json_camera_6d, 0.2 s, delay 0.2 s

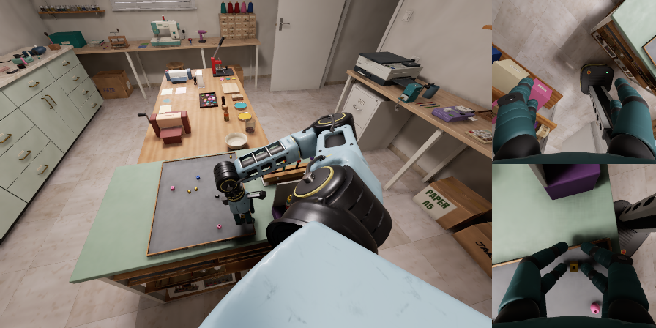R 5 185 637, 26 68 69, -2 72 -70, 18, tips 19 -16 132, 19 18 131, -19 18 131, -19 -19 131. L -470 279 92, 0 70 72, 58 -58 57, 112, tips 19 66 131, 19 -66 131, -19 -66 131, -19 66 131. Base. Head -54 46. Camera 620, 0 -70 -72
{"right": {"position": [0.005, 0.185, 0.637], "rotation": [0.964, -0.169, -0.204, -0.022, 0.716, -0.698], "gripper": 0.018, "thumb": [0.019, -0.016, 0.132], "index": [0.019, 0.018, 0.131], "middle": [-0.019, 0.018, 0.131], "ring": [-0.019, -0.019, 0.131]}, "left": {"position": [-0.470, 0.279, 0.092], "rotation": [-0.813, -0.418, 0.405, 0.582, -0.583, 0.566], "gripper": 0.112, "thumb": [0.019, 0.066, 0.131], "index": [0.019, -0.066, 0.131], "middle": [-0.019, -0.066, 0.131], "ring": [-0.019, 0.066, 0.131]}, "base": [0.000, 0.000, 0.000], "head": [-0.950, 0.801]}

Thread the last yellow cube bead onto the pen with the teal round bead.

{"right": {"position": [0.005, 0.186, 0.639], "rotation": [0.965, -0.168, -0.203, -0.022, 0.717, -0.697], "gripper": 0.001, "thumb": [0.019, -0.006, 0.132], "index": [0.019, 0.010, 0.131], "middle": [-0.019, 0.010, 0.131], "ring": [-0.019, -0.011, 0.131]}, "left": {"position": [-0.470, 0.279, 0.092], "rotation": [-0.813, -0.418, 0.405, 0.582, -0.584, 0.566], "gripper": 0.112, "thumb": [0.019, 0.066, 0.131], "index": [0.019, -0.066, 0.131], "middle": [-0.019, -0.066, 0.131], "ring": [-0.019, 0.066, 0.131]}, "base": [0.000, 0.000, 0.000], "head": [-0.949, 0.801]}
